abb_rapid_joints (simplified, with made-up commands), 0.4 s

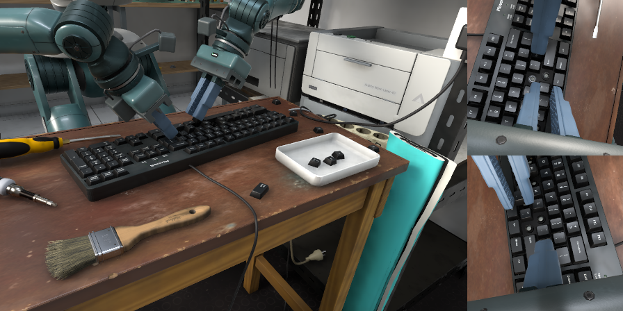R joints 48 40 -60 98 -97 68 -45, 455 -84 36, 1 57 -82, 100 -1 1, 0. L joints 68 31 -87 98 -94 54 -30, 437 -12 51, 0 -56 -83, -100 2 -1, 14. Torso joints 293. Base. Camera 921 -359 289, -64 60 -49, 65 75 7
T_ROB_R: MoveAbsJ [47.5,39.9,-59.9,97.6,-97.2,67.7,-45.4], v10, fine, tool0;
T_ROB_R: g_MoveTo 0.0;
T_ROB_L: MoveAbsJ [68.2,31.3,-86.7,98.3,-93.9,53.6,-29.8], v10, fine, tool0;
T_ROB_L: g_MoveTo 14.5;
Set_torso [293.3];
Set_base [0.0,0.0,0.0];

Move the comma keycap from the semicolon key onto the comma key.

T_ROB_R: MoveAbsJ [47.3,39.7,-60.3,97.2,-97.5,67.7,-45.3], v10, fine, tool0;
T_ROB_L: MoveAbsJ [67.0,31.0,-87.2,97.4,-94.6,52.6,-30.6], v40, fine, tool0;
T_ROB_L: g_MoveTo 10.1;
